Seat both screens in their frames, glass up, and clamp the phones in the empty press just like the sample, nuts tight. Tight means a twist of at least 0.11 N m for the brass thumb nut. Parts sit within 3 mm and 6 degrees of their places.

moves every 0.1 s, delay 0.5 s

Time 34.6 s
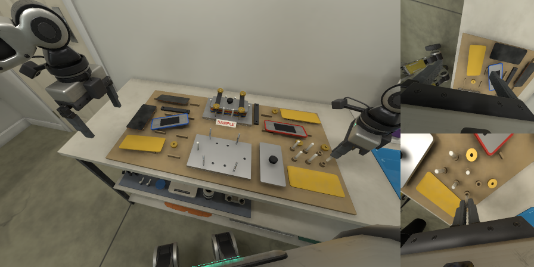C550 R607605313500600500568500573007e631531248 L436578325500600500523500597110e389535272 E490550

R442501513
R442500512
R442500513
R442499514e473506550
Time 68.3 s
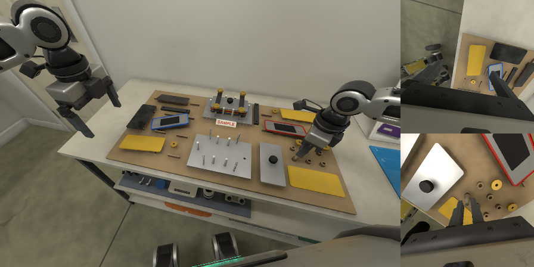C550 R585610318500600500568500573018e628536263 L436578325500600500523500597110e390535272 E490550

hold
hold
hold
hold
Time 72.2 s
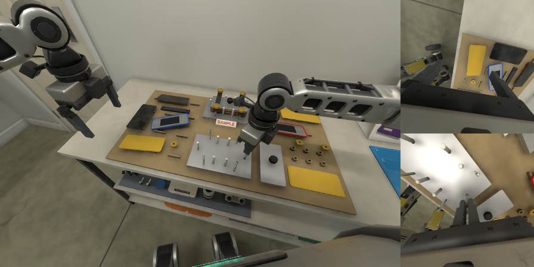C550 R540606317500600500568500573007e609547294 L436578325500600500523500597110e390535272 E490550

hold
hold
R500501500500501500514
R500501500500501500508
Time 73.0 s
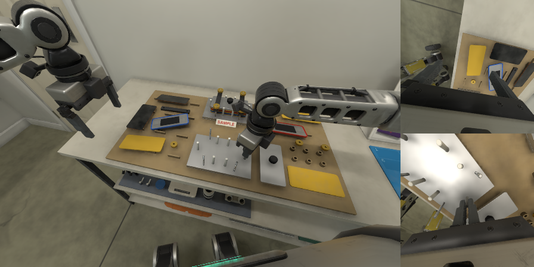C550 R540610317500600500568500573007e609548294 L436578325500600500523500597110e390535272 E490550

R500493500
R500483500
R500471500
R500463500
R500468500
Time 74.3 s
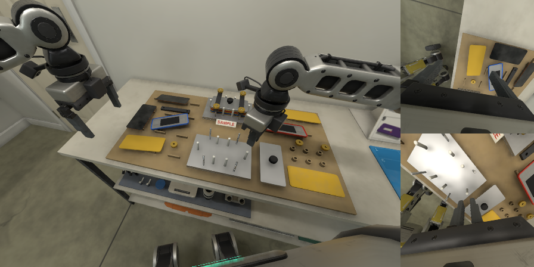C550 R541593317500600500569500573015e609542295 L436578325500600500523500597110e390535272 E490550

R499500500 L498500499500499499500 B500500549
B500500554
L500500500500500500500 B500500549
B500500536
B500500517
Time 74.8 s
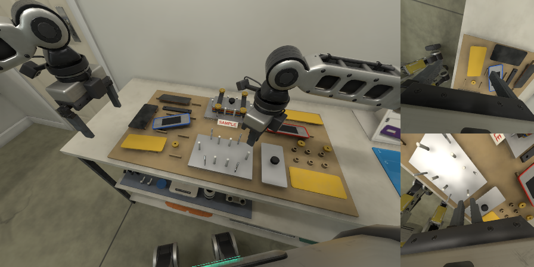C550 R540593317500600500569500573015e609542295 L436578325499600500523500597110e389535272 E490550

R501500500 L501500501
hold
hold
hold
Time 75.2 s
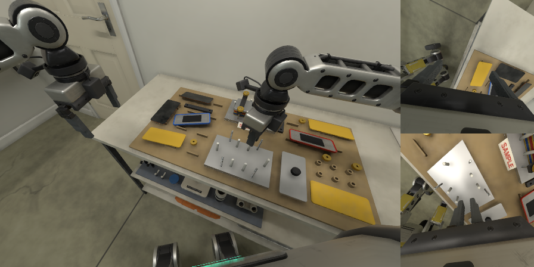C550 R540593317500600500569500573015e609542295 L436578325500600500522500597110e389535271 E490550

R506500502500499500540
R515501504500499500540
R527502508500498500540
R539502512500496500527
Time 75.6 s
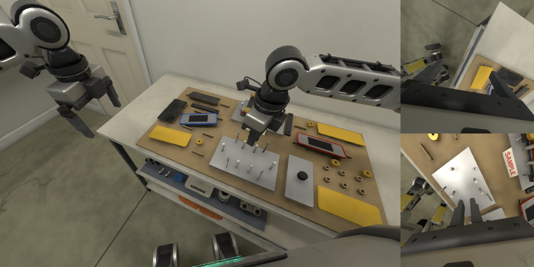C550 R541593317500600500569500573015e609542295 L436578325500600500523500597110e389535272 E490550

R548503515500495500500
R553504516500495500500
R555504516500495500500
R555503517500495500500
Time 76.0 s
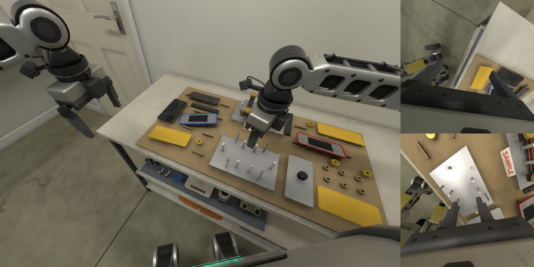C550 R544593318500600500568500573054e611542293 L436578325500600500523500597110e390535272 E490550

R555503517500495499500
R555503517501495499500
R555504516501495500500
R555504516500495500500
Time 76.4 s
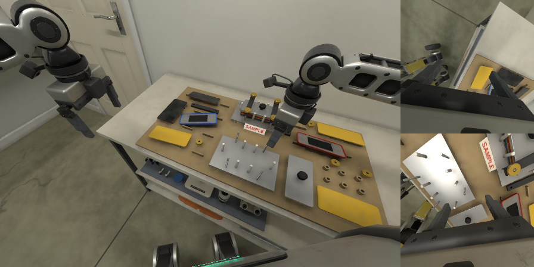C550 R564594324500600500563500578081e621539280 L436578325500600500523500597110e389535272 E490550

R555503517500494499500
R555503517500494499500
R555504517501495499500
R554504517501495500500
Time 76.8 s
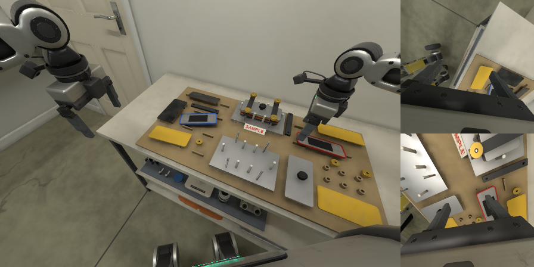C550 R588596332500600500557500582081e626537270 L436578325500600500523500597110e389535272 E490550

R549503515500495500500e495500515
R543503514500496499500e492500518
R532501511501497499500e493503516
R520502507500498499500
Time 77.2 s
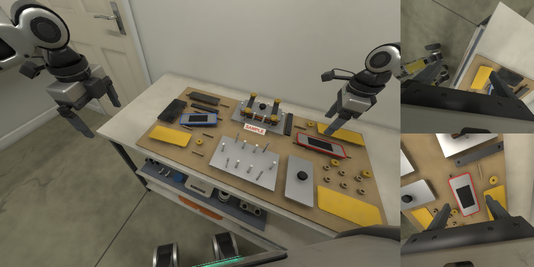C550 R613597339500600499550501587081e627536268 L436578325500600500523500597110e390535272 E490550

R512501505500498499500
R507500504
hold
R501500500
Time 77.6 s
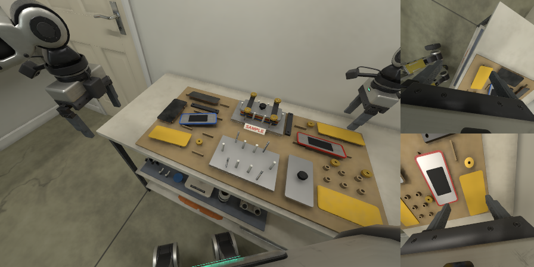C550 R635598345499600500544500590081e624537274 L436578325500600500523500597110e390535272 E490550

hold
R500500500
hold
hold
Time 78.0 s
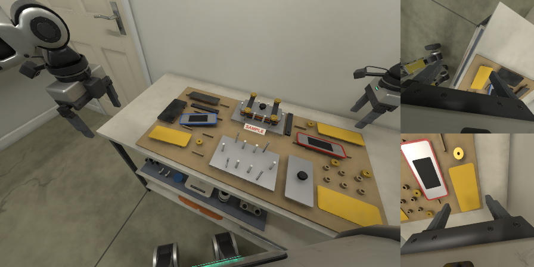C550 R642599348500600500541500591081e622538279 L436578325500600500523500597110e390535272 E490550

R500505501498500501500
R499511501496500502500
R498521502493501503500
R499529501492501503500
R498532500495500502500
R498529498498500501500
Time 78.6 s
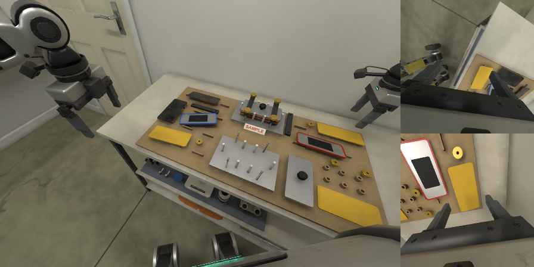C550 R642599348500600500542500591081e622538279 L436578325500600500523500597110e390535272 E490550

R499522498
R500514499
R500508499
R500505499
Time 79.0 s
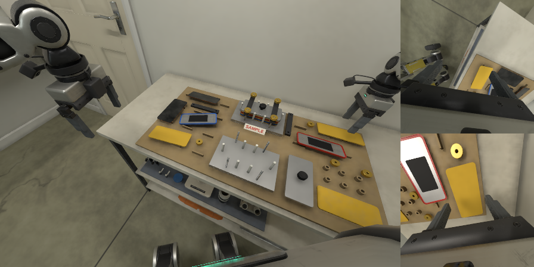C550 R642610348495599490542511590081e616543288 L436578325500600500523500597110e390535271 E490550

R500502500
hold
hold
R500500500500500500481
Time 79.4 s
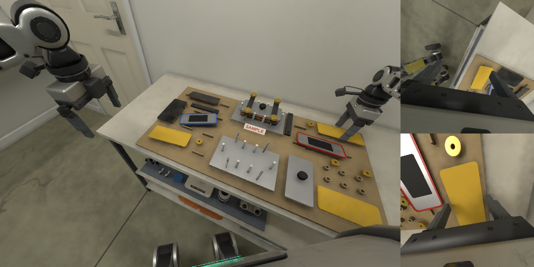C550 R641618347495599489542512590081e612547291 L436578325500600500523500597110e390535272 E490550

hold
hold
hold
hold
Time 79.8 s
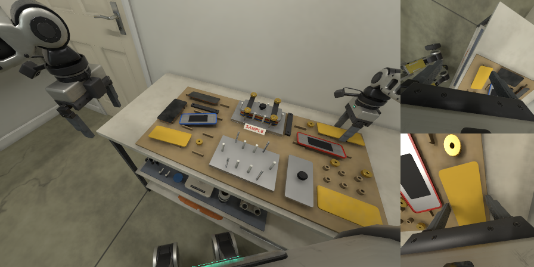C550 R641619347495599489542512590081e612548291 L436578325500600500523500597110e390535272 E490550

hold
R500492500
R500483500
R501469500
R499458500
R488457497
R475464492501500500500
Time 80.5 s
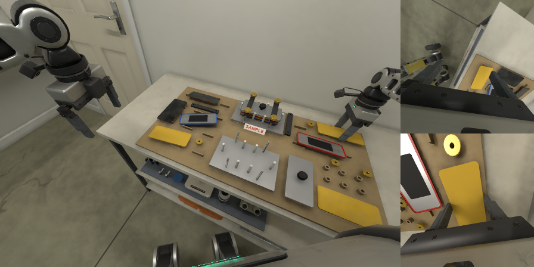C550 R641619347495599489542512590073e612548291 L436578325500600500523500597110e390535272 E490550

R462478487501500499500
R451492484501500500500e516490471
R444499483502500500500
R442500482
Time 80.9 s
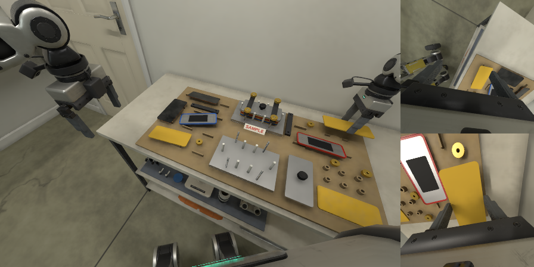C550 R641609347495599489542512590073e616542287 L436578325500600500523500597110e389535272 E490550

R441500481501500500500
R441500481502500500500
R440500481
R440500481501500500500
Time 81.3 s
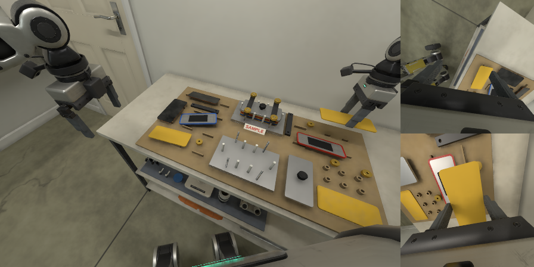C550 R625596343497600491542509590073e624537275 L436578325500600500523500597110e389535272 E490550

R441500482502500500500
R441500482
R441500481501500500500
R441500481502500499500e483504530
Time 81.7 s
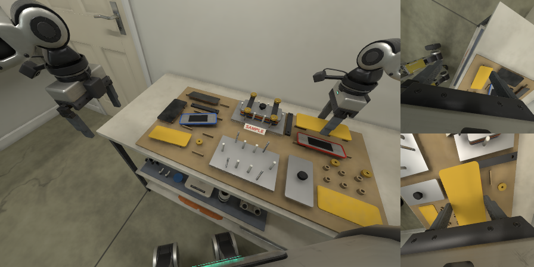C550 R603595335498600494542506590073e626536270 L436578325500600500523500597110e390535272 E490550

R442499482
R446499483501500500500
R459508487501500500500
R475517492
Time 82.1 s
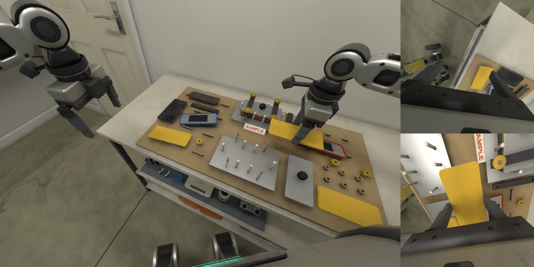C550 R574595326499600497542503591073e624538275 L436578325500600500523500597110e390535272 E490550

R488521496
R496519499
R499513500
R500506500501500500500
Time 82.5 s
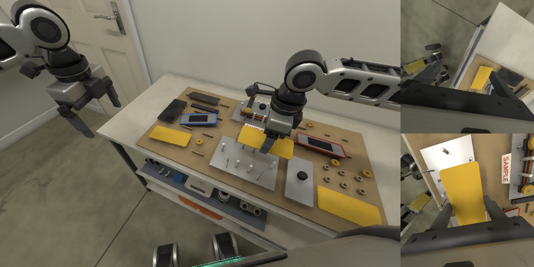C550 R552595319500600500542500591073e615541289 L436578325500600500523500597110e390535272 E490550

R500503500
R501501500
hold
hold
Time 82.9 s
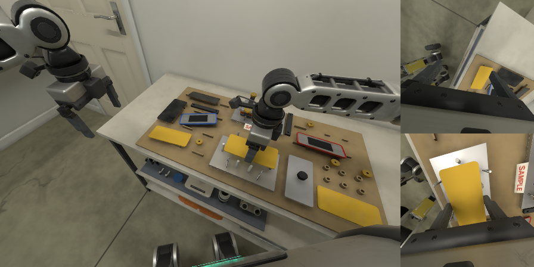C550 R542603316501600500542499591073e610545294 L436578325500600500523500597110e389535272 E490550

hold
hold
hold
R499500501
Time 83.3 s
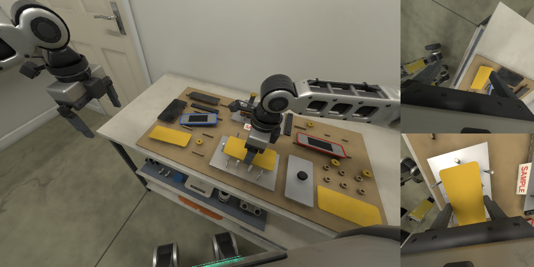C550 R542605316501600501543499591073e610546293 L436578325500600500523500597110e390535272 E490550

R497501501
R496502501
R498503501
R500504500
R500505500
R500505500
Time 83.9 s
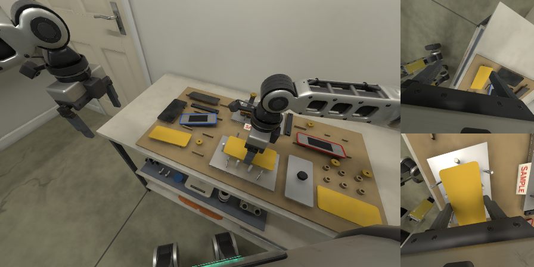C550 R541605316500600501542499591073e610546293 L436578325500600500523500597110e389535272 E490550

R500505500
R500505500
R500505500
R500505500
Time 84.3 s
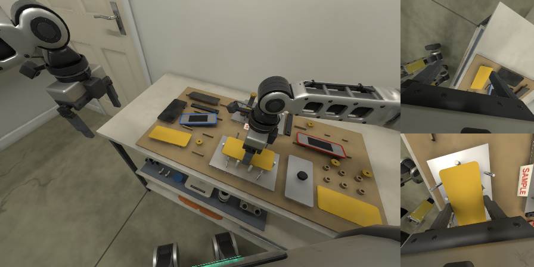C550 R541606316501600501542499591073e609547294 L436578325500600500523500597110e390535272 E490550

R500505500
R500505500
R500505500
R500505500
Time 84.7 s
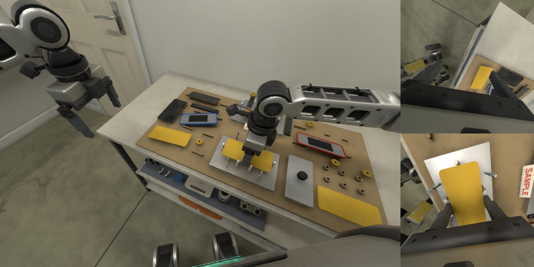C550 R541609316501600501543499590073e609548294 L436578325500600500523500597110e390535272 E490550

R500505500
R500504500
R500504500
R500505500
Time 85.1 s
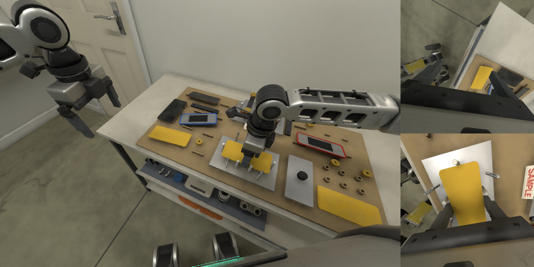C550 R541611316501600501542499591073e609549294 L436578325500600500523500597110e390535272 E490550

R500505500
R500505500
R500505500
R500504500
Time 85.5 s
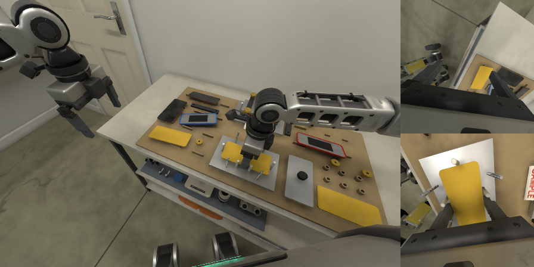C550 R541613316501600501542499591073e609550294 L436578325500600500523500597110e390535272 E490550

hold
hold
R500501500500500500514
R500501500500500500506
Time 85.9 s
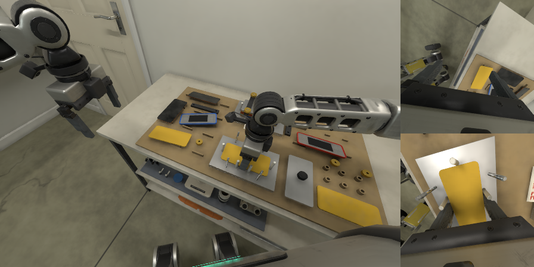C550 R541616316501600501542499591073e608551294 L436578325500600500523500597110e390535272 E490550

hold
hold
hold
hold
R500494500
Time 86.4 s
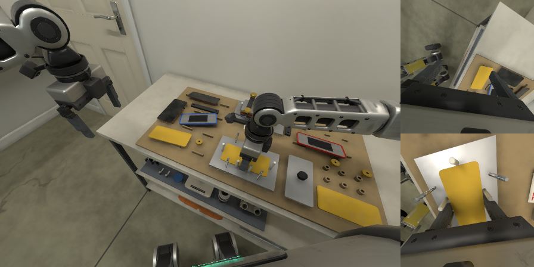C550 R541616316500600501542499591085e608551294 L436578325500600500523500597110e390535272 E490550

R500486500
R500474500
R500465500
R500461500e502482503
R500462500
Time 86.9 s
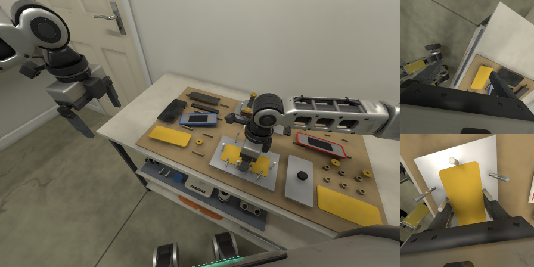C550 R541617316500600501542499591079e608551294 L436578325500600500523500597110e390535272 E490550

R500471500
R500483500
R500493500
R500498500
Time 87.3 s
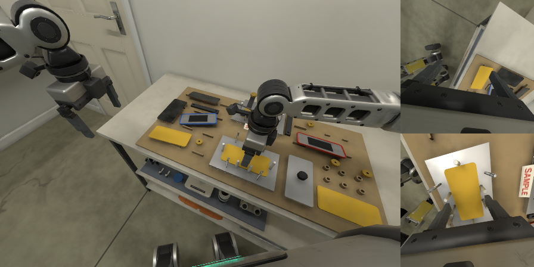C550 R541608316500600501542499591079e609547294 L436578325500600500523500597110e389535272 E490550

hold
hold
hold
B500500495
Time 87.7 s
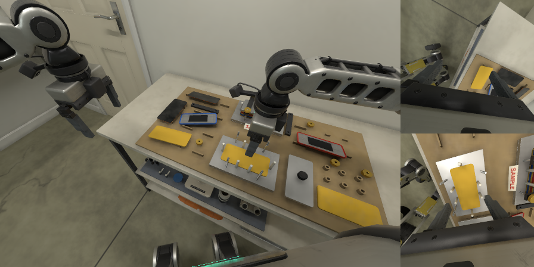C550 R541593316500600501542499591079e609542295 L436578325500600500523500597110e390535272 E490550

B500500487
B500500478
R501500500 L501500500 B500500469
B500500460
B500500453
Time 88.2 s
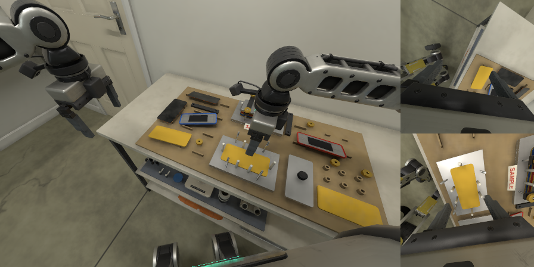C550 R541592316500600501542499591079e609541295 L436578325500600500523500597110e389535271 E490550

L501500501 B500500446
B500500439
R501500499 B500500434
B500500429
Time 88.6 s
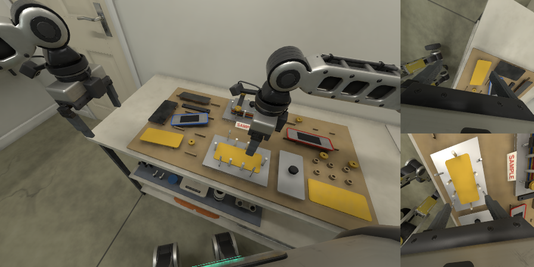C550 R541592316501600501542499591079e608541297 L437578325500600500523500597110e389535270 E490550

B500500425
B500500423
B500500421
B500500420
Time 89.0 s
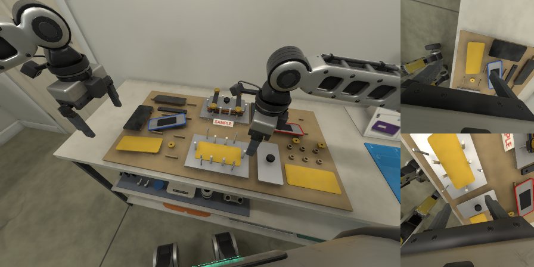C550 R541592316500600501542499591079e608541298 L437578325500600500523500597110e389535269 E490550

B500500420
B500500422
B500500425
B500500428
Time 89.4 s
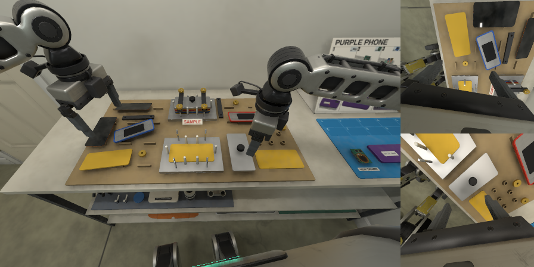C550 R541592316500600501542499591079e608541298 L437578325500600500523500597110e388535268 E490550

B500500433
B500500438
B500500444
B500500451
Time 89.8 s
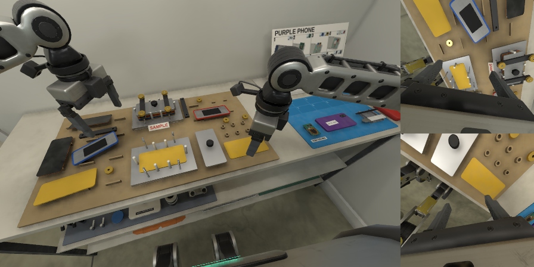C550 R541592316500600501542499591079e608541298 L437578325500600500523500597110e388535269 E490550

B500500459
R499500501 B500500467
L499500499 B500500476
B500500485
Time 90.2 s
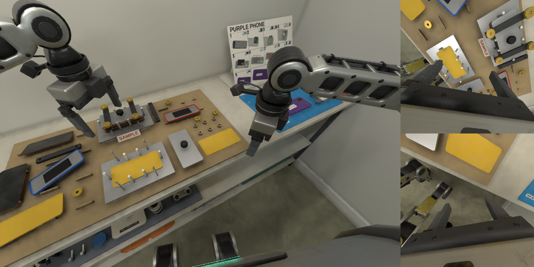C550 R541592316500600501542499591079e608541297 L437578325500600500523500597110e389535269 E490550

R499500500 B500500493
L499500500
hold
hold
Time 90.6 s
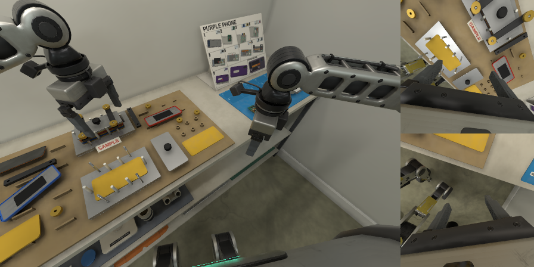C550 R541592316500600501542499591079e609541296 L437578325500600500523500597110e389535271 E490550

hold
L495502497500497500472
L488504492500493500500
L478507486500488500500
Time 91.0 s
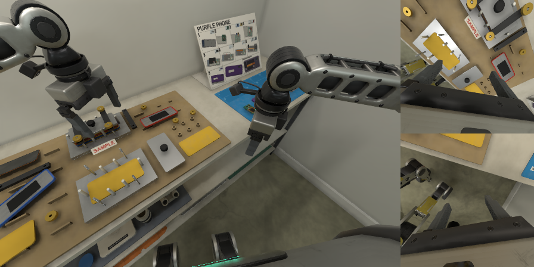C550 R541592316500600501542499591079e609541295 L436578325500600500523500597110e390535272 E490550

L468510480500482500500
L460513475500477500500
L455515472500475500500
L454516471500474500500
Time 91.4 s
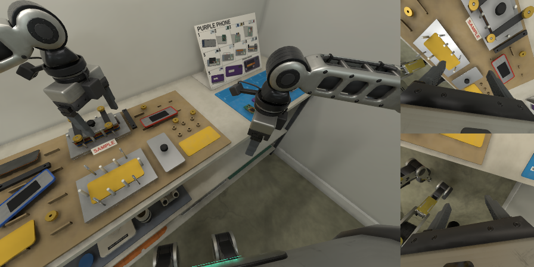C550 R541592316500600501542499591079e609541295 L435579324500600500519500598083e389536271 E490550

L454515471500474500500
L454515472500474500500
L454515472499474500500
L454515471499474500500
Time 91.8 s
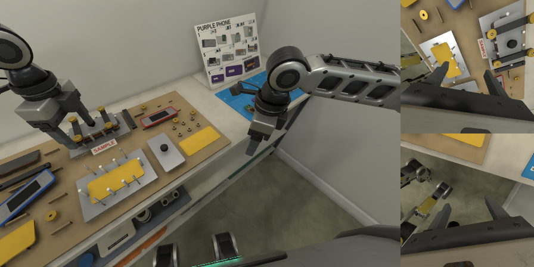C550 R541592316500600501542499591079e609541295 L420584315500600500490500599082e381537258 E490550

L455515471500474500500
L459514474500477500500
L465511478500480500500
L475508485500486500500
